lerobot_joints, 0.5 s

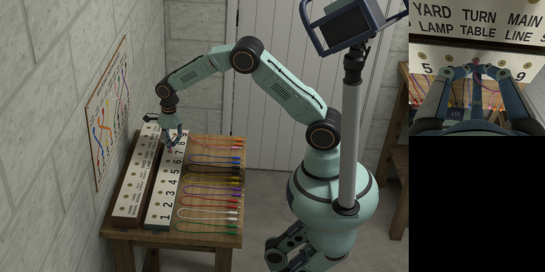R joints 13 38 83 4 53 99, 538 -126 70, -3 3 -100, -42 -91 -2, 1, tips 0 -12 147, 6 3 145, -6 4 147. Torso joints 275. Base. Camera 269 1469 1239, 7 -82 -57, -100 -9 2
{"j1.pos": 13.5, "j2.pos": 37.7, "j3.pos": 83.2, "j4.pos": 4.0, "j5.pos": 53.4, "j6.pos": 99.0, "grip.pos": 1, "thumb_x.pos": 0.0, "thumb_y.pos": -12.0, "thumb_z.pos": 146.6, "index_x.pos": 5.6, "index_y.pos": 3.1, "index_z.pos": 145.0, "middle_x.pos": -6.5, "middle_y.pos": 4.3, "middle_z.pos": 146.5, "t1.pos": 275.1, "forward.pos": 0.0, "left.pos": 0.0, "turn_left.pos": 0.0}

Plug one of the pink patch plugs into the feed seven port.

{"j1.pos": 13.4, "j2.pos": 37.9, "j3.pos": 83.2, "j4.pos": 3.9, "j5.pos": 53.5, "j6.pos": 99.1, "grip.pos": 0, "thumb_x.pos": 0.0, "thumb_y.pos": -5.4, "thumb_z.pos": 143.9, "index_x.pos": 0.7, "index_y.pos": 0.0, "index_z.pos": 142.6, "middle_x.pos": 0.8, "middle_y.pos": 0.0, "middle_z.pos": 142.8, "t1.pos": 274.6, "forward.pos": 0.1, "left.pos": 0.0, "turn_left.pos": 0.0}
